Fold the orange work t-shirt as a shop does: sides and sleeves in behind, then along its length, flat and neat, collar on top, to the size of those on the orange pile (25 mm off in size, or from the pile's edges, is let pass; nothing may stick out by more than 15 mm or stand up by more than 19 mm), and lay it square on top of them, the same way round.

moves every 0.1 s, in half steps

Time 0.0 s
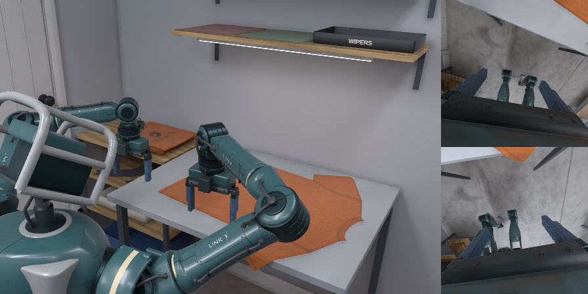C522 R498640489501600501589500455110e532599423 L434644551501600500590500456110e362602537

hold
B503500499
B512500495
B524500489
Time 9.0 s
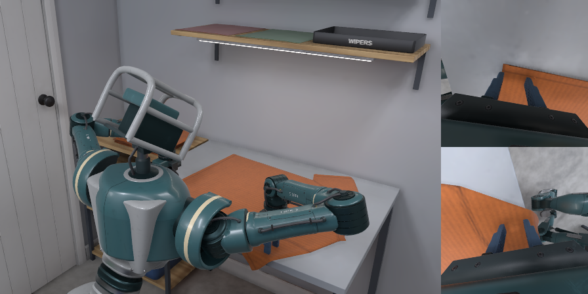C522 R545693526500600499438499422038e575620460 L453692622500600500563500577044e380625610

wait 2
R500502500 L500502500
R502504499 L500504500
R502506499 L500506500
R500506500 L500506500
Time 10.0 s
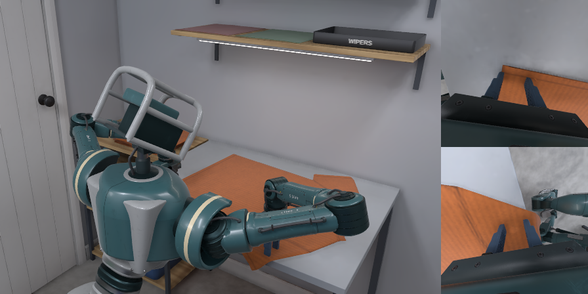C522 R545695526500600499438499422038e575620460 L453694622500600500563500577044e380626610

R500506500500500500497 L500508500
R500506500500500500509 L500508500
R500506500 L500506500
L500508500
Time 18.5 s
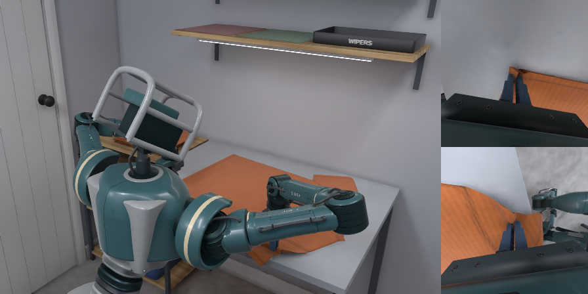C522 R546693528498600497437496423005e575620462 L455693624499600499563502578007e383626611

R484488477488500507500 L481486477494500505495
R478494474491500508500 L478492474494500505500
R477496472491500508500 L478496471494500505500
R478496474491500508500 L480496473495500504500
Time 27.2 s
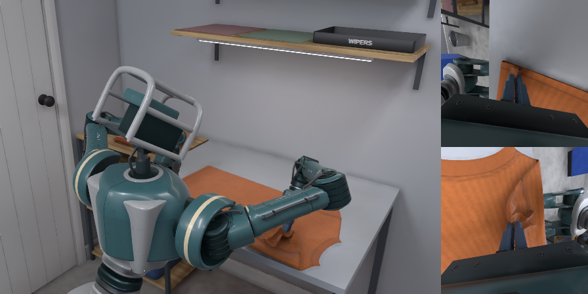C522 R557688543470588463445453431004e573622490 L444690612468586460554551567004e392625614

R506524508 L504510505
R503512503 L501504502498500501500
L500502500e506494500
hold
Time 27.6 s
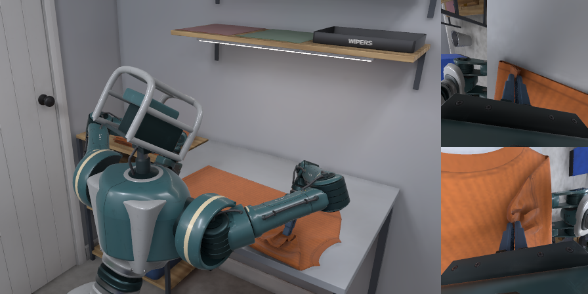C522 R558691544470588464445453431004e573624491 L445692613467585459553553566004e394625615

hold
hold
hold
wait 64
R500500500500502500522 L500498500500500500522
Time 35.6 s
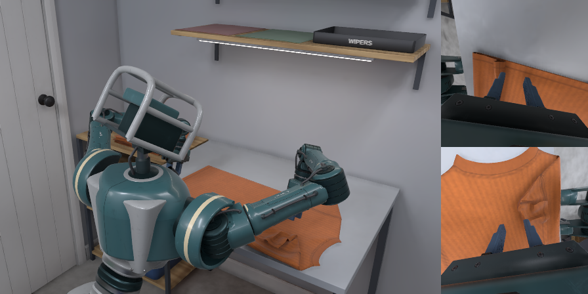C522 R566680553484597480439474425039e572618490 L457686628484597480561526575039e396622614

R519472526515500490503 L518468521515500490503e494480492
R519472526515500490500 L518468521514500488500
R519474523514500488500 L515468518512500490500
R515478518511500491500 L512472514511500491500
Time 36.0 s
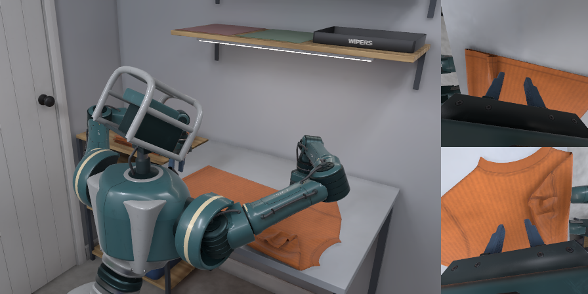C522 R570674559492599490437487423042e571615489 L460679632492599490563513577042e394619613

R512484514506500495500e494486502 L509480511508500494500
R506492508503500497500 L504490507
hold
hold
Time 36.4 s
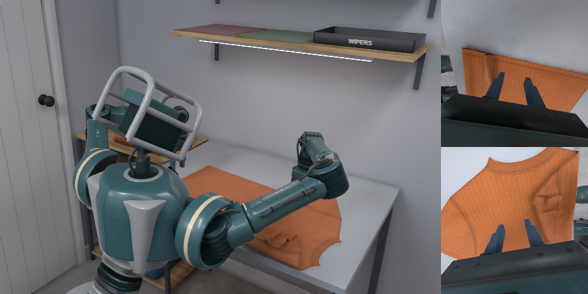C522 R572672560494600493437491423042e570613489 L461676634495600493563509577042e394618613

hold
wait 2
B504500500
B516500500
B532500500
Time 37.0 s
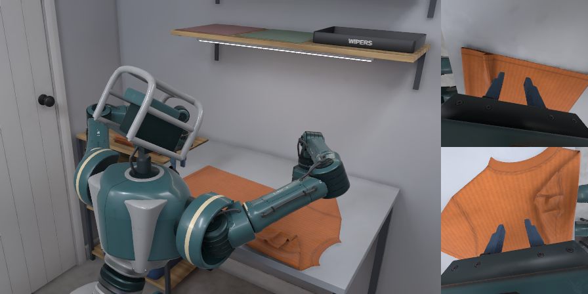C522 R573671562494600494437492423042e572613491 L463676635495600494563508577042e395618615

B545500500
B550500499
B546500499
B535500500
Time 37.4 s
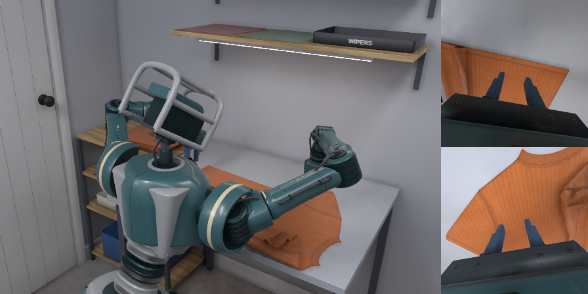C522 R586672578494600493437491423042e585613506 L476677651494600493563509577042e408618630

B518500500
hold
hold
hold
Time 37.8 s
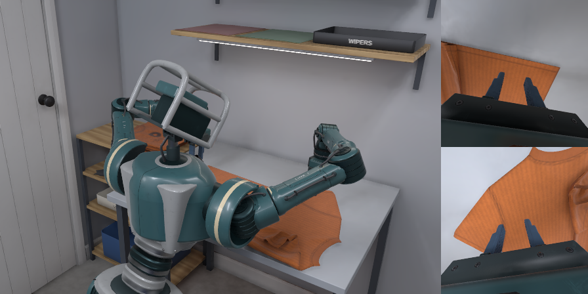C522 R589671581494600493437491423042e588613510 L479676655495600493563509577042e411618634

hold
hold
R501500502 L500498500500500500507
R506504508 L504492507505502503500
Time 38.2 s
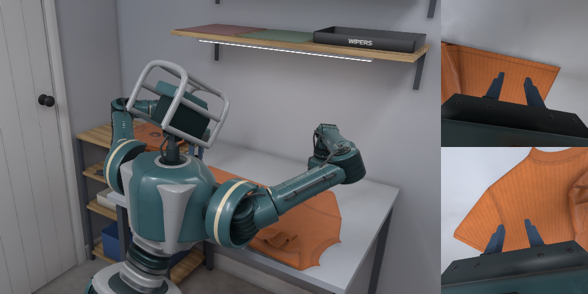C522 R589672581494600493437491423042e587613509 L478676655495600493563509577046e411618634

R512510514502500499500 L508484516511506507514
R519516523 L513474525516510510500
R524520532503500497500 L517466533522514513514
R527522535503500497500 L517464536523516515500
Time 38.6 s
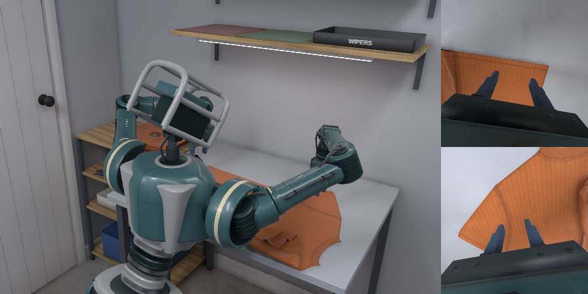C522 R593675586495600495437493423042e587615514 L481671660488599505568505573069e417614634

R528520534503500497500 L517462536523514515514
R528520534503500497500 L518462537523514515500
R528520534505498496497 L520462536524514516513
R530522535 L520462536526514515500
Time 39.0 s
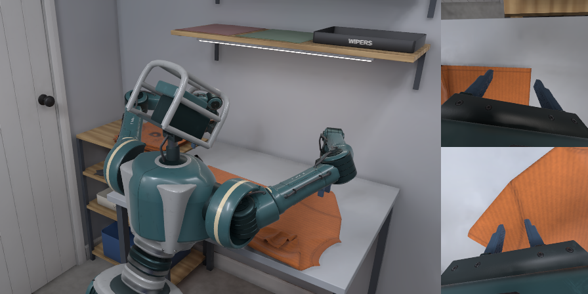C522 R599679593497600497437496422039e585619521 L485663668478595524575501566091e426609633

R527522535503500497500 L518460537524514514513e534474487
R527522535503500495500 L518460537523516515500
R527520532 L518460534523514515508
R523516528503500497500 L516468528519512510500
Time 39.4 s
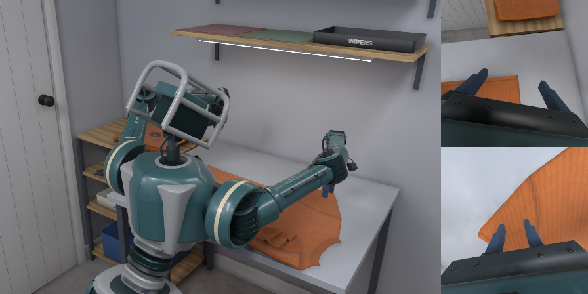C522 R605683601499600499437498422039e582625530 L489654675472586543582499557110e433605630

R517512520 L511478519514508507500
R508506509 L506488510508504504500
hold
L500500500
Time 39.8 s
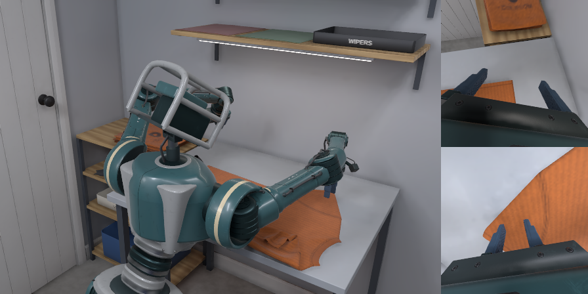C522 R607685603499600500437499422039e580627533 L491651678471582549584498554110e435604629

hold
hold
hold
R501500502 L499514498496498498495
R501502502 L499530498492496494484
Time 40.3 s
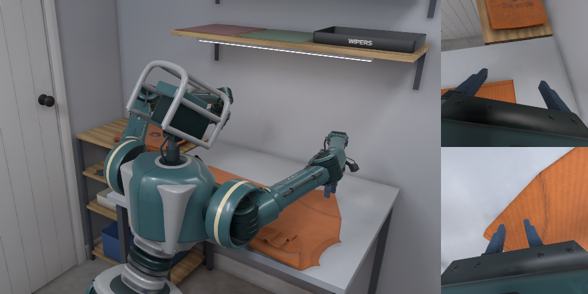C522 R607685604500600500437500422039e580627533 L491653678471583548584498555104e435604630

R500504500 L499546498487492490500
R500506500 L499556498483488486483
R502506499 L499562498482488484500e489526515
R500506500 L500562497482488484486e487526513
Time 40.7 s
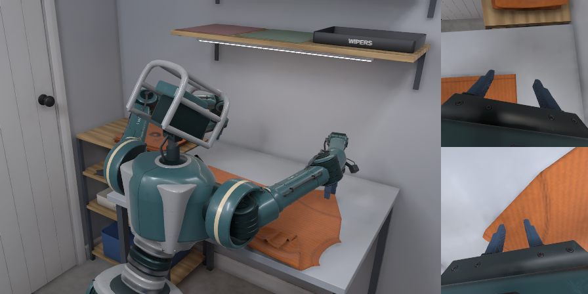C522 R607686604500600500437500422039e581627533 L490665678477591535579497562078e433610633

R500504500 L499558496482488484500e487530513
R501506502 L500554497480488483486e486530512
R503504500 L500548497480488483500
R500504500 L502542496482488484485
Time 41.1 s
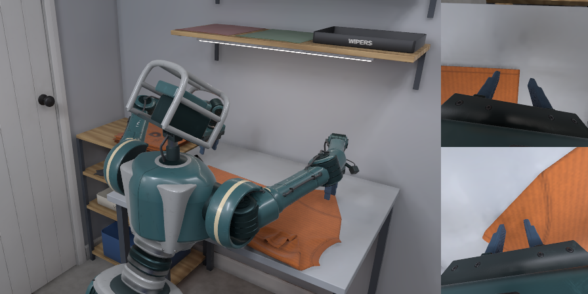C522 R607687604500600500437500422039e581628533 L490676677486597519572497569056e430616635

R500504500 L502538496482488484500
R500506500 L503534495482488484491
R500508500 L503536495483490486500
R499510498 L502540496485492489500
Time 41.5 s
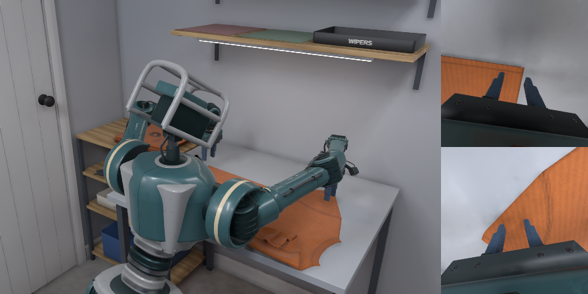C522 R607689604500600500437500422039e581629533 L491684676495600505566499575042e428622637

R502512499 L502538499489492491500
R502512499 L502528499491494492500
R500508500502500499500 L502514499
L502504499499500498497
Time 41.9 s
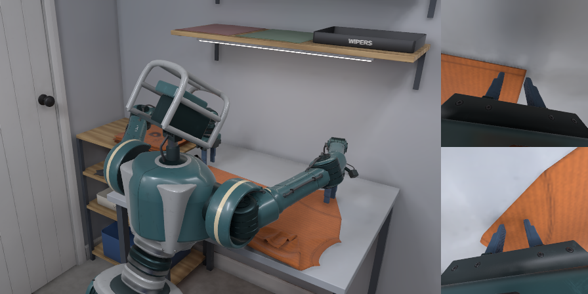C522 R607691604500600500437500422039e581629533 L491689676500600500563500577042e427626638

hold
hold
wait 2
R500506500 L500508500500498500500
R497512500 L500516500
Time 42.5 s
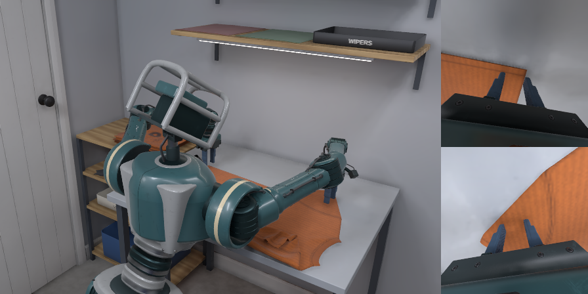C522 R607691604500600501437501422039e581629533 L491690675500600500563500578039e427626638

R497514500497500500500 L499520498
R499512498 L499518498
L500512500
hold
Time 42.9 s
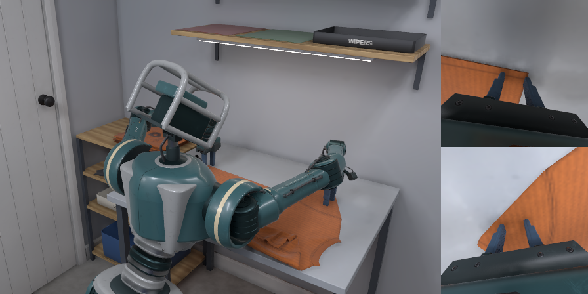C522 R607694603500600499437500422039e581631533 L491694675500600500563500578039e427628638

hold
R500500500
hold
R500504500 L500502500
R500506500 L500506500
R500508500500500500497 L500508500
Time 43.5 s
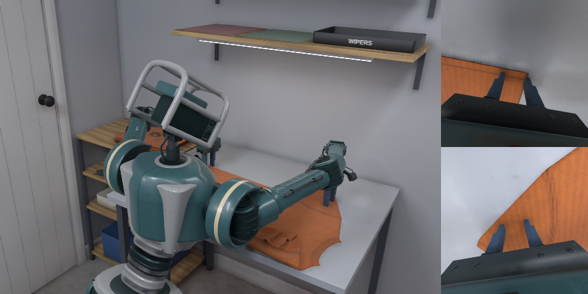C522 R607694603500600499437500422039e581631533 L491694675500600500563500578039e427628638

R500508500 L500506500
R500508500500500500490 L500506500
L500508500
R502508499498500501509 L500508500
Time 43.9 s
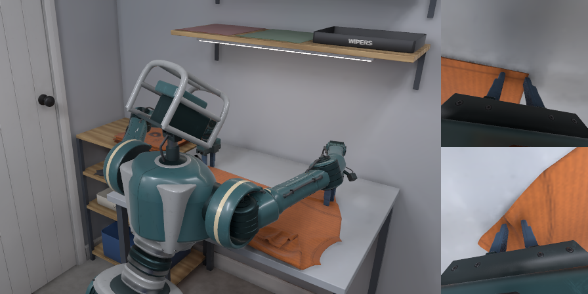C522 R607694603501600500437500422028e581631533 L491695675500600500563500578039e427628638

L500508500
hold
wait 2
R499508498500500500496 L500508500500500500496
R497508497 L497508497
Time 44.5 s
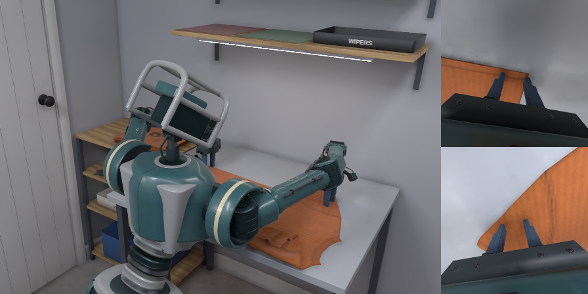C522 R607694603500600500437500422035e581631533 L491695675500600500563500578036e427628638

R495508494498500501496 L495508494500500500496
R494508492498500501496 L494508492
R494508492498500501496 L492508494499500498496
R494508492498500501496 L492508494
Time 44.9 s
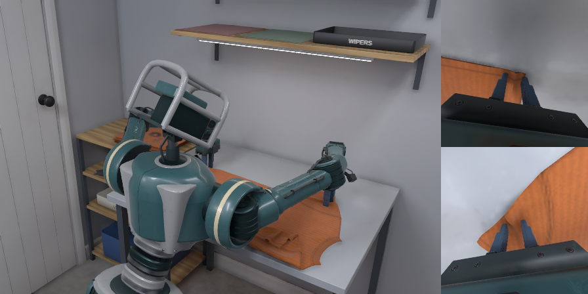C522 R606694602500600500437500422028e583630531 L490695674500600500563500578028e425628638

R494508492498500501496 L492508494498500501496
R494508492498500501496 L494508492
R494508492498500501496 L494508492500500500496
R494508492498500501496 L495508494
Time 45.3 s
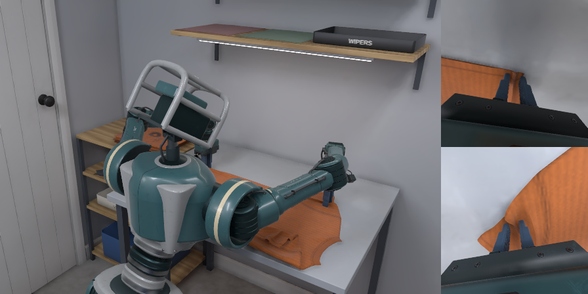C522 R605694601500600500437500422020e584629529 L489695672500600500563500578019e424628638

R495508494498500501496 L495508497500500500496
R497508497498500501496
R499510498498500501496 L497508500498500501496
R500508500500500500496
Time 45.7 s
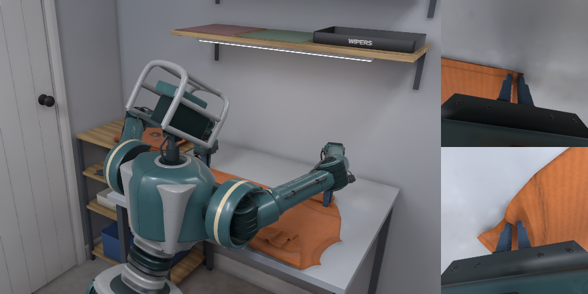C522 R604694600500600500437500422012e584629528 L488695672500600500563500578012e423628638

R500508500500500500497 L500506500500500500497
R500510500498500501497
L498508501500500500497
R499510498497500500497
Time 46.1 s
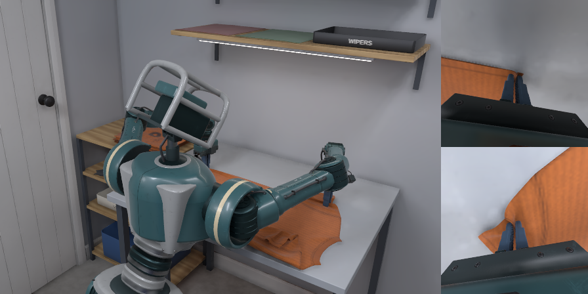C522 R604694600500600500437500422006e584629528 L488695672500600500563500578005e423628638

hold
hold
L500508500498500501497
hold
